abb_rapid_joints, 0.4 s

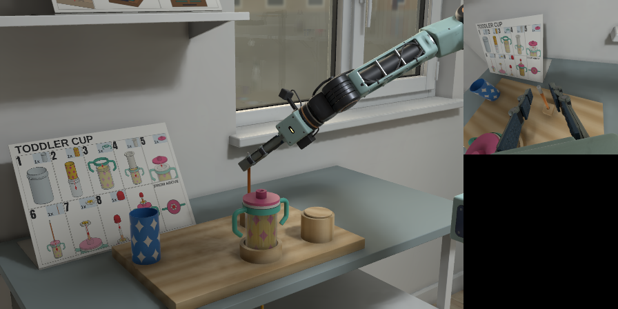R joints 42 67 72 119 -135 35 -100, 631 196 1004, 67 39 -63, 50 -86 0, 44. Torso joints 419. Camera -408 983 1362, 79 -55 -25, -58 -82 -2
MoveAbsJ [42.1,66.9,72.0,118.5,-135.2,35.4,-99.5], vmax, fine, tool0;
g_MoveTo 44.0;
Set_torso [419.2];

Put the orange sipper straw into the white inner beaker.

MoveAbsJ [41.2,67.3,71.6,117.5,-135.3,35.3,-99.6], vmax, fine, tool0;
